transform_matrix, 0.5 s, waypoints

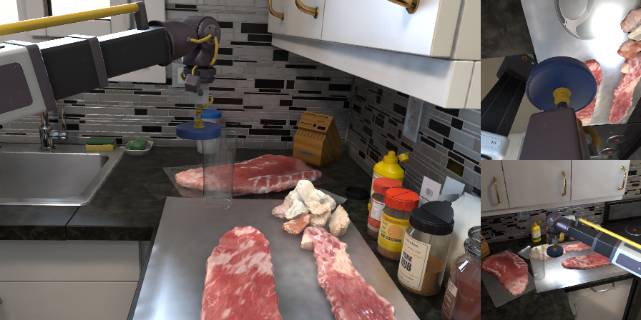R 709 -16 227, 0 0 -100, 80 -60 0, 0. Camera 124 -643 439, 72 62 -31, 66 -75 4
matrix: 0.605 0.796 0.000 0.709 0.796 -0.605 -0.002 -0.016 -0.002 0.001 -1.000 0.227; gripper: 0.000

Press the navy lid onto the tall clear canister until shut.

matrix: 0.331 0.944 0.002 0.806 0.944 -0.331 -0.002 0.024 -0.001 0.002 -1.000 0.252
